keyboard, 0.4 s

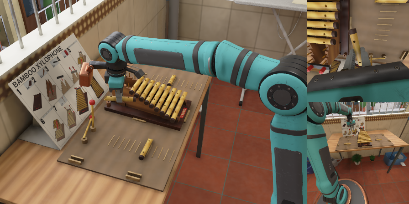R -124 711 974, 1 99 13, -7 13 -99, 17. Camera 1646, 0 60 80, 100 0 0

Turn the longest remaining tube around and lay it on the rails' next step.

> d11 r19 w41 e42 x17
